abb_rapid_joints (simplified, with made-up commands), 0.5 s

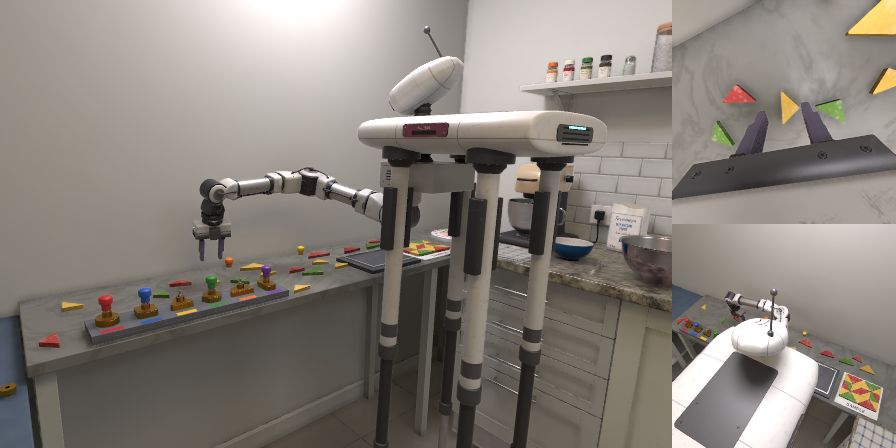R joints -15 104 -96 82 -88 89 -76, 618 482 956, 22 -2 -98, -14 -99 -1, 47. Torso joints 623. Base. Camera -644 982 1320, 76 -62 -19, -63 -78 2
MoveAbsJ [-15.1,104.1,-95.9,81.5,-87.7,88.9,-75.9], v10, fine, tool0;
g_MoveTo 47.4;
Set_torso [622.8];
Set_base [0.0,0.0,0.0];

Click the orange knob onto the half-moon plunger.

MoveAbsJ [-2.8,104.4,-98.8,86.7,-94.0,83.6,-83.6], v300, fine, tool0;
